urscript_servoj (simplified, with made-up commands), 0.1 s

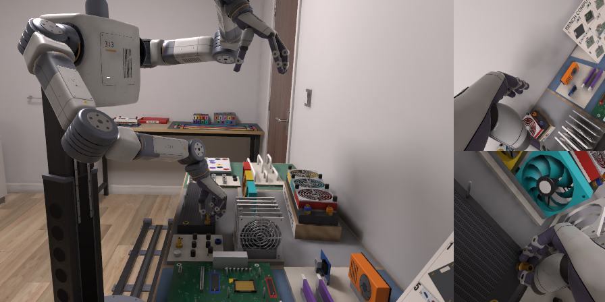R joints 49 21 -91 91 30 -61 47, 462 1 852, -13 -18 -97, 81 55 -21, 10, tips 15 32 124, 24 57 126, 6 58 124, -10 43 56, -22 42 51. L joints 93 4 -68 76 52 -98 63, 622 -61 1314, 0 0 -100, -100 0 0, 96, tips 15 12 123, 21 -106 124, 4 -106 125, -13 -107 122, -28 -104 102. Torso joints 861. Base. Camera 888 -906 1299, -37 90 -22, 92 39 3
right: servoj([0.8632, 0.3657, -1.5802, 1.5887, 0.5190, -1.0704, 0.8137])
right: rq_move(227)
right: set_thumb([0.015, 0.032, 0.124])
right: set_index([0.024, 0.057, 0.126])
right: set_middle([0.006, 0.058, 0.124])
right: set_ring([-0.010, 0.043, 0.056])
right: set_little([-0.022, 0.042, 0.051])
left: servoj([1.6270, 0.0710, -1.1862, 1.3324, 0.9154, -1.7080, 1.0978])
left: rq_move(0)
left: set_thumb([0.015, 0.012, 0.123])
left: set_index([0.021, -0.106, 0.124])
left: set_middle([0.004, -0.106, 0.125])
left: set_ring([-0.013, -0.107, 0.122])
left: set_little([-0.028, -0.104, 0.102])
set_torso([0.861])
set_base([0.000, 0.000, 0.0000])

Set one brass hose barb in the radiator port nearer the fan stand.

right: servoj([0.8613, 0.3673, -1.5818, 1.5856, 0.5174, -1.0663, 0.8123])
right: rq_move(190)
right: set_thumb([0.015, 0.025, 0.124])
right: set_index([0.024, 0.068, 0.126])
right: set_middle([0.006, 0.067, 0.125])
right: set_ring([-0.010, 0.042, 0.058])
right: set_little([-0.021, 0.041, 0.051])
left: servoj([1.6275, 0.0702, -1.1862, 1.3310, 0.9154, -1.7078, 1.0973])
set_base([0.000, 0.000, -0.0001])
